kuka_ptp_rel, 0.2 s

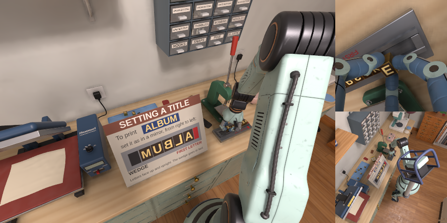R joints 41 32 114 2 28 -71, 341 -310 921, 1 -5 -100, 88 48 -2, 15, tips 0 -18 146, 9 5 145, -15 10 146. Torso joints 318. Base. Head -25 47. Camera 40 176 1570, 61 -29 -74, -42 -91 0

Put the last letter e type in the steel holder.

PTP_REL {A1 -0.31, A2 1.06, A3 -0.92, A4 -1.63, A5 0.67, A6 2.16}
GRIP(0.2)
